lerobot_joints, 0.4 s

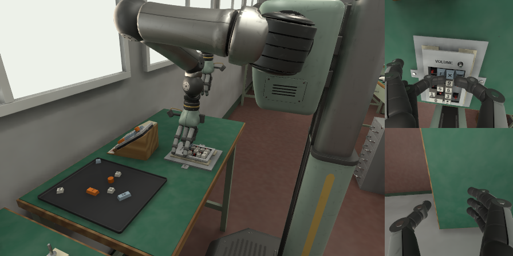R joints 125 64 -125 126 -80 10 59, 415 -334 172, -1 0 -100, 1 100 0, 72, tips 0 -45 145, 23 44 147, 0 44 147, -23 44 147. L joints 99 4 -117 117 -68 -2 -70, 355 17 41, 1 9 -100, -1 -100 -9, 14, tips 0 19 129, 23 -89 139, 0 -13 131, -23 -89 139. Torso joints 708. Base. Camera 51 759 479, 33 -85 -41, -93 -38 3
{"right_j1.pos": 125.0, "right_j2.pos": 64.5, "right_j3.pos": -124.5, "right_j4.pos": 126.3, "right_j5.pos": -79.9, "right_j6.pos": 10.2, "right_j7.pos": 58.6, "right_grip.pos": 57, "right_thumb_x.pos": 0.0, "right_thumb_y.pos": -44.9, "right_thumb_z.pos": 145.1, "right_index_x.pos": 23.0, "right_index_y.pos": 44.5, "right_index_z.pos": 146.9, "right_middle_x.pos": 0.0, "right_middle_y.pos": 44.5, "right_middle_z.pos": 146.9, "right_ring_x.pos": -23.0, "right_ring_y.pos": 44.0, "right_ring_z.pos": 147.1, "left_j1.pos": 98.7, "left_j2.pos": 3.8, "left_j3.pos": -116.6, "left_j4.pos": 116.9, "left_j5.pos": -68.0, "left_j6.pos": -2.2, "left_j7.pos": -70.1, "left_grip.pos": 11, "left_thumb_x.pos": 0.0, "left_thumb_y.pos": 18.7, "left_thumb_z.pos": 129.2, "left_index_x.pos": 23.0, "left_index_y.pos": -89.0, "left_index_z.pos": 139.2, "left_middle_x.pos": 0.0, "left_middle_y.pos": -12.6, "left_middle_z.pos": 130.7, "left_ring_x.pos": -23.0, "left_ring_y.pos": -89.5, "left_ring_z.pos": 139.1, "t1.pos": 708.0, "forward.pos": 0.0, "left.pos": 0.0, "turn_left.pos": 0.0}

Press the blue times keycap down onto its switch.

{"right_j1.pos": 125.0, "right_j2.pos": 64.5, "right_j3.pos": -124.5, "right_j4.pos": 126.3, "right_j5.pos": -79.9, "right_j6.pos": 10.2, "right_j7.pos": 58.6, "right_grip.pos": 57, "right_thumb_x.pos": 0.0, "right_thumb_y.pos": -45.3, "right_thumb_z.pos": 145.1, "right_index_x.pos": 23.0, "right_index_y.pos": 44.4, "right_index_z.pos": 146.8, "right_middle_x.pos": 0.0, "right_middle_y.pos": 44.5, "right_middle_z.pos": 146.4, "right_ring_x.pos": -23.0, "right_ring_y.pos": 44.6, "right_ring_z.pos": 147.8, "left_j1.pos": 99.1, "left_j2.pos": 5.6, "left_j3.pos": -116.1, "left_j4.pos": 118.5, "left_j5.pos": -67.1, "left_j6.pos": -3.0, "left_j7.pos": -70.4, "left_grip.pos": 0, "left_thumb_x.pos": 0.0, "left_thumb_y.pos": 10.0, "left_thumb_z.pos": 129.1, "left_index_x.pos": 23.0, "left_index_y.pos": -102.1, "left_index_z.pos": 129.0, "left_middle_x.pos": 0.0, "left_middle_y.pos": -4.4, "left_middle_z.pos": 130.9, "left_ring_x.pos": -23.0, "left_ring_y.pos": -102.8, "left_ring_z.pos": 128.9, "t1.pos": 708.0, "forward.pos": 0.0, "left.pos": 0.1, "turn_left.pos": 0.0}
